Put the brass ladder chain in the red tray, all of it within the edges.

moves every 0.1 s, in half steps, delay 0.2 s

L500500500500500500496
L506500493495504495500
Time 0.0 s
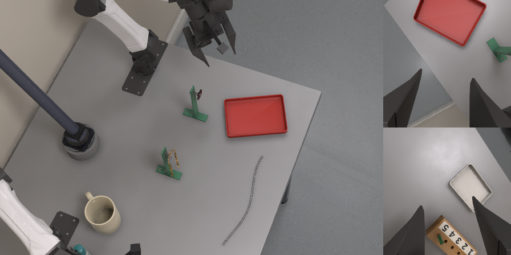C563 R444880336540591497560471425075 L494868484525596485406520473075

L513500481488512489492
L521502464480524483500
L527504447470534480488
L530506429461544484500
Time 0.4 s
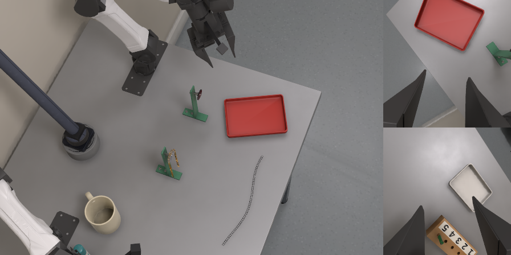C563 R444880336540591497560471426075 L496868481528594479405523477063

L527512414457552492486
L516518399458558502500
L502524389466560514485
L480524380474564521500
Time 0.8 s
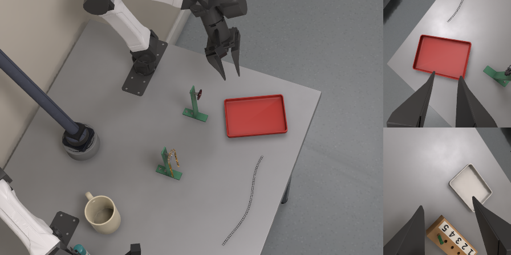C563 R444880336540591497560471426075 L502869467525581448404529500037

L464520378482564522496
L437524386490562524500
L416530399498558524500
L406530420505550522500
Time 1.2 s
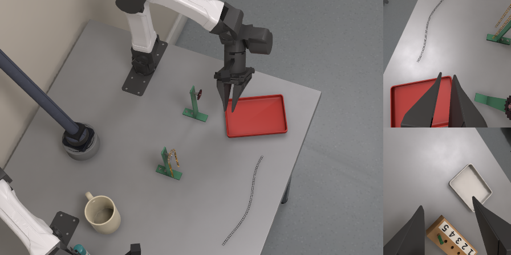C563 R444880336540591497560471426075 L496874444488573433409518536018

L407526434508544518500
L417520451507534514500
L430516464506526510500
L447510475504518507500
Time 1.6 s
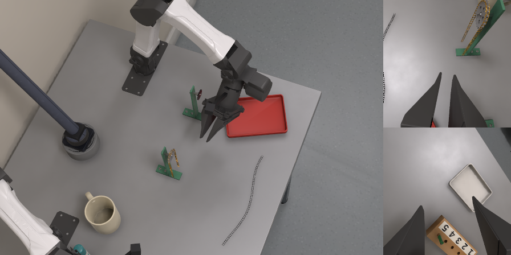C563 R444880336540591497560471426075 L479880429458571444424505564018

L461508482503512505500
L476506490503506505500
L486506497
hold
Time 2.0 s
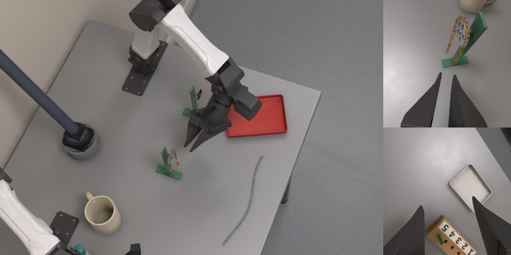C563 R444880336540591497560471426075 L470881425450571450431502572018

hold
L486508497
L478510490
L466512486
L463508483
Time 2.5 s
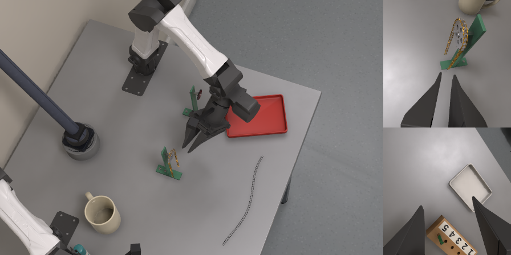C563 R444880336540591497560471426075 L468882424449571451431501573018

L466502479
L472494479
L480492483
L482492487
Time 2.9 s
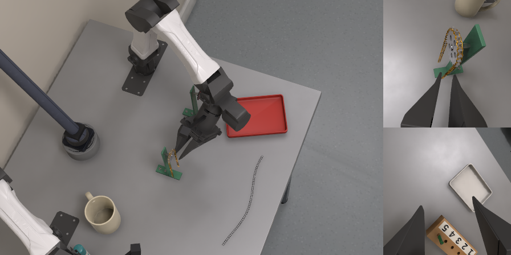C563 R444880336540591497560471425075 L462884421448571453431498573018

hold
L493494496
hold
L496494499496500499482
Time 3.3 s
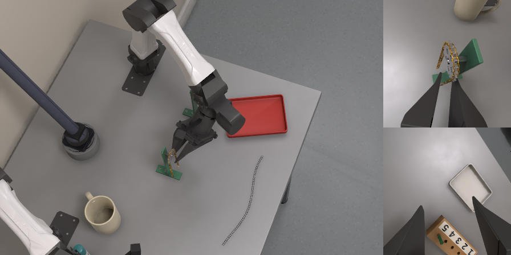C563 R444880336540591497560471426075 L460884419448571452431499573018

hold
hold
hold
hold
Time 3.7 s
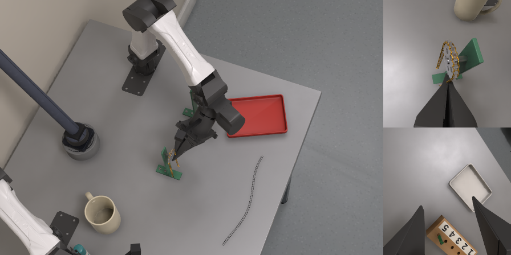C563 R444880336540591497560471426075 L460884419448571452431499573000

hold
L503482503
L510468509
L516444512
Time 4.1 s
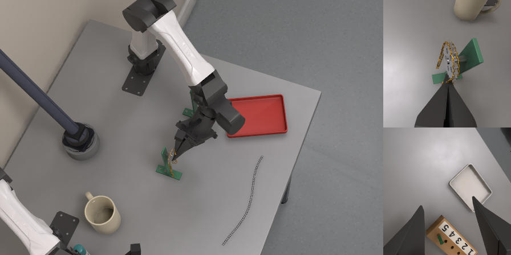C563 R444880336540591497560471426075 L460884419448571452431499573000

L524420510
L524398504491498494500
L515388497490498491500
L503378486482494489500
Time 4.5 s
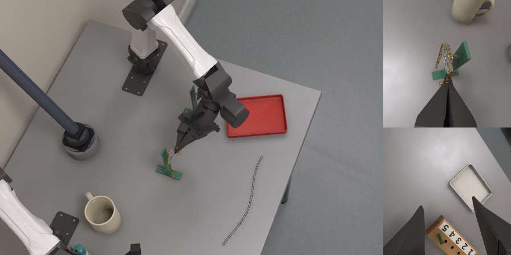C563 R444880336540591497560471426075 L463876422448571453431498573000

L494366474474492488500
L486380466477492486500
L476404455482494489500
L470434445
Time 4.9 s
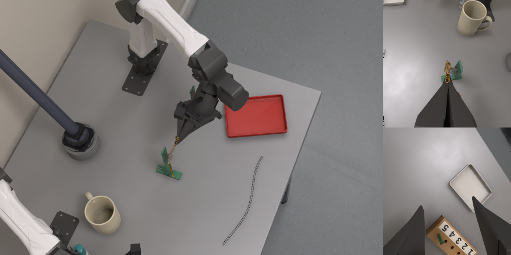C563 R444880336540591497560471425075 L465857419457572445428510569000

L473456440493498494500
L481472444
L489488454
L497500470
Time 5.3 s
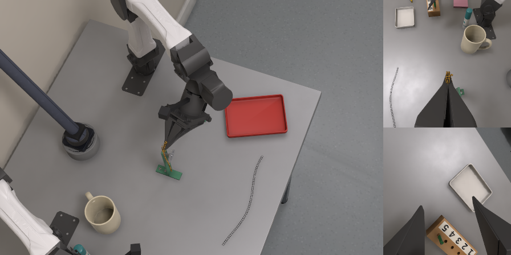C563 R444880336540591497560471426075 L459846409460570440428516567000

L502504482
hold
hold
hold
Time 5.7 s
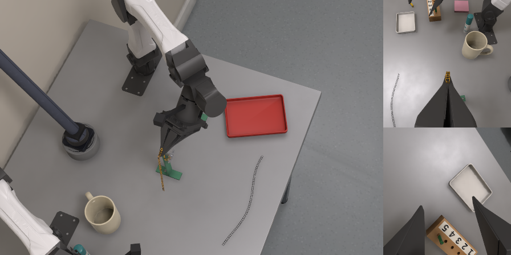C563 R444880336540591497560471425075 L457845406460570440428516567000

hold
hold
hold
hold
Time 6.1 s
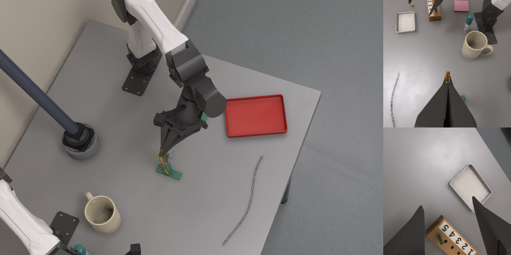C563 R444880336540591497560471425075 L457845406460570440428516567000

hold
hold
hold
hold
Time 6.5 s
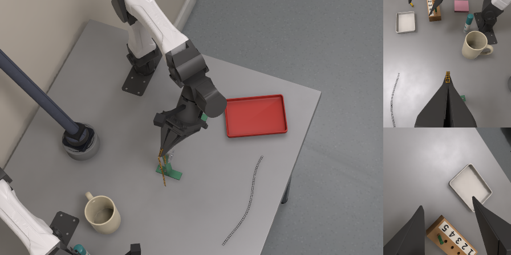C563 R444880336540591497560471425075 L457845406460570440428516567000

hold
hold
hold
hold
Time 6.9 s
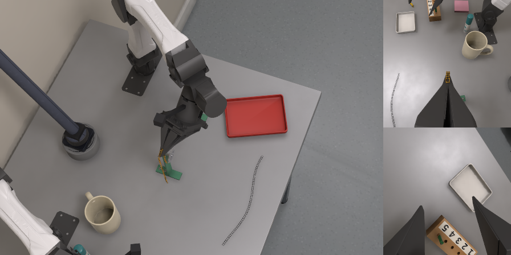C563 R444880336540591497560471425075 L457845406460570440428516567000

hold
hold
hold
hold
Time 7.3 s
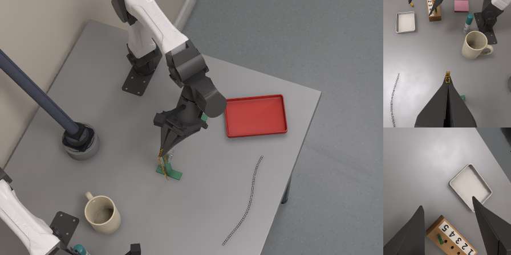C563 R444880336540591497560471425075 L457845406460570440428516567000

hold
hold
hold
hold
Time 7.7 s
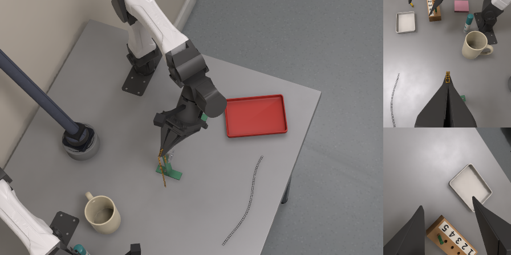C563 R444880336540591497560471425075 L457845406460570440428516567000

hold
hold
hold
hold
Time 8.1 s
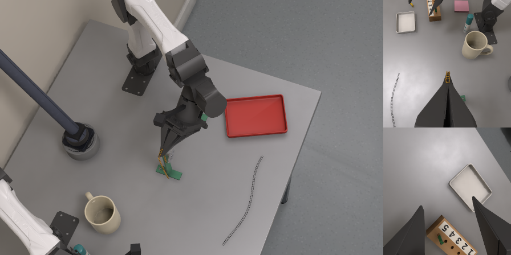C563 R444880336540591497560471425075 L457845406460570440428516567000

hold
hold
hold
hold
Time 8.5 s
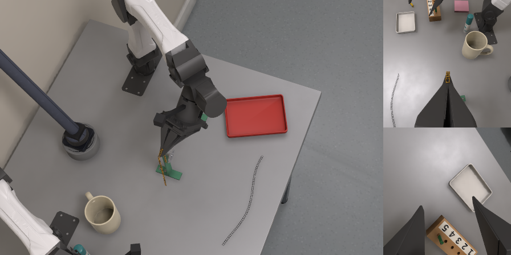C563 R444880336540591497560471425075 L457845406460570440428516567000

hold
hold
hold
L516500485494502490500
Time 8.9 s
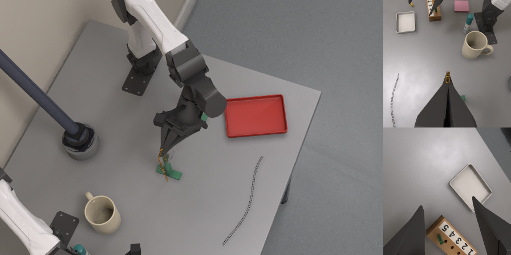C563 R444880336540591497560471425075 L457845406460570440428516567000

L529502480490504483500
L541502477486506474500
L557502479482508465500
L572502485480512454500
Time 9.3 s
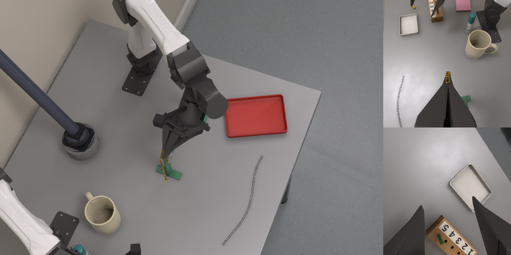C563 R444880336540591497560471426075 L460846404463570439430522568000

L582504491480514446500
L587506505480516438500
L588506519484520432500
L586504537489520427500
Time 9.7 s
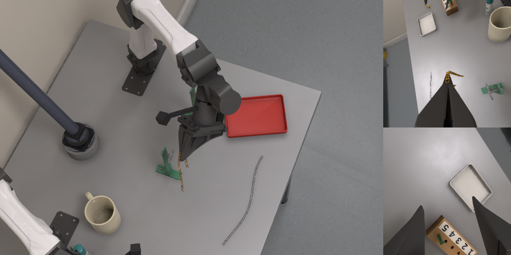C563 R444880336540591497560471425075 L470846402476571434444546569000

L579498556494520424500
L574490578500522424500
L566488594506522425500
L561494603514522427500
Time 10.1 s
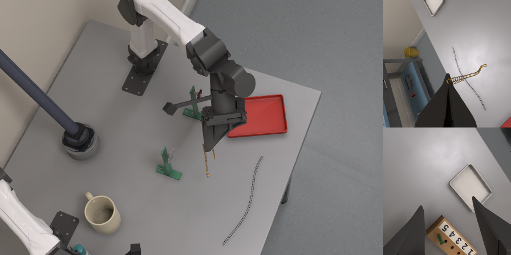C563 R444880336540591497560471426075 L488849411502572431487569571000

L558500609519522429500
L558502609527522432500
L557504611532520436500
L553504602534518445500
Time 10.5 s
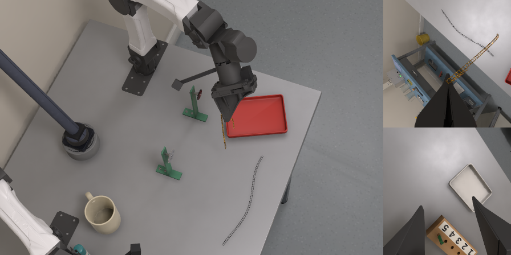C563 R444880336540591497560471426075 L498848428524572435526560576000

L544502591532518454500
L537500575529514464500
L530498561526510471500
L522498545520508478500
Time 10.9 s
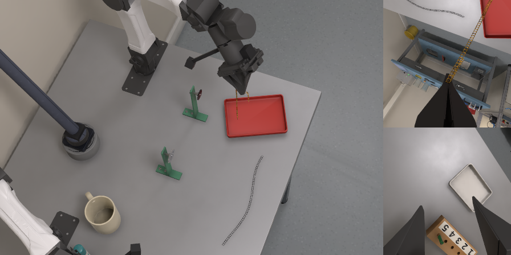C563 R444880336540591497560471426075 L510850449544573447556524579000

L512498534514506485500
L507498520
hold
hold
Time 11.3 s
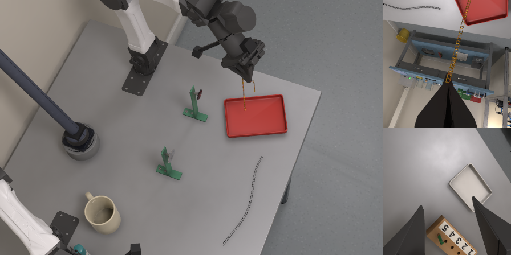C563 R444880336540591497560471425075 L513850456549573453562508578000

hold
hold
hold
hold
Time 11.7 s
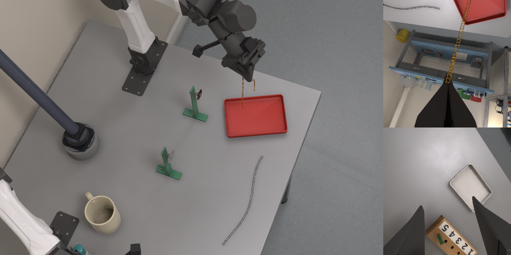C563 R444880336540591497560471426075 L514850456550573453562507578000

hold
hold
hold
hold
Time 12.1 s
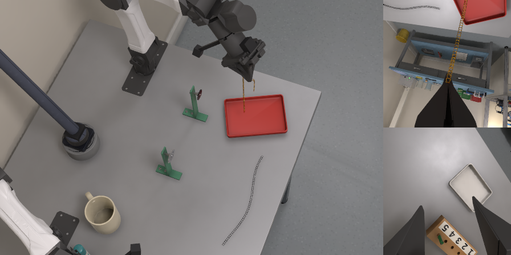C563 R444880336540591497560471425075 L514850456550573453562507578000

hold
hold
hold
hold
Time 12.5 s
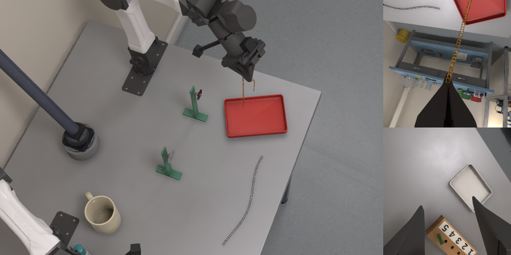C563 R444880336540591497560471425075 L514850456550573453562507578000

hold
hold
hold
hold
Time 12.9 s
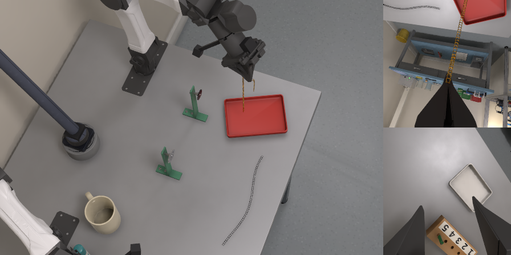C563 R444880336540591497560471425075 L514850456550573453562507578000

hold
hold
hold
hold
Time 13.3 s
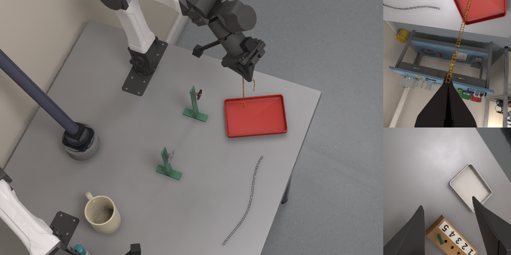C563 R444880336540591497560471425075 L514850456550573453562507578000

hold
hold
hold
hold
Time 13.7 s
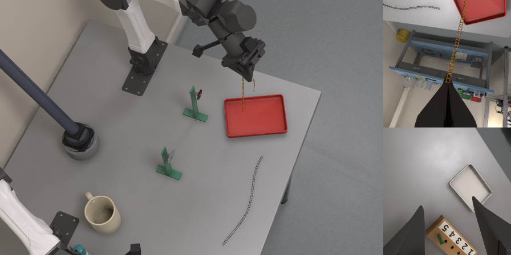C563 R444880336540591497560471425075 L514850456550573453562507578000

hold
hold
hold
hold
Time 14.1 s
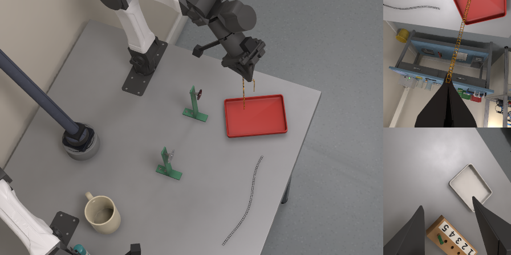C563 R444880336540591497560471425075 L514850456550573453562507578000

hold
hold
hold
hold
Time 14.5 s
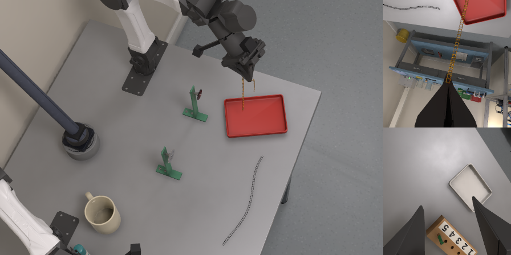C563 R444880336540591497560471425075 L514850456550573453562507578000

L502518507
L502542507
L504570507
L511582505
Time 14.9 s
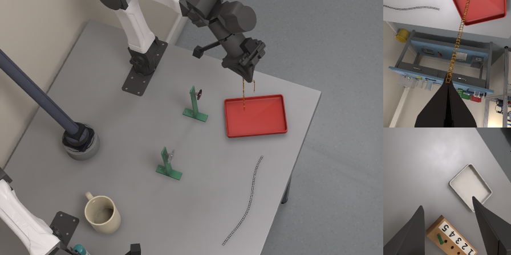C563 R444880336540591497560471426075 L514851456550573453562507578000

L517588504
L522588503
L524590502
L527598500
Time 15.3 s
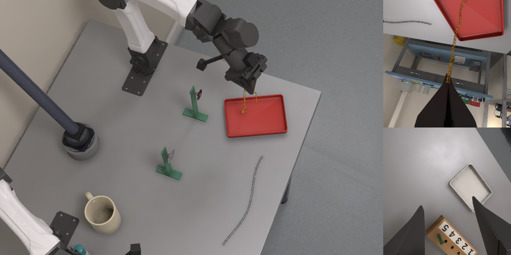C563 R444880336540591497560471426075 L515869457550573454562507578000

L525608500
L520610501
L516598504
L513582505
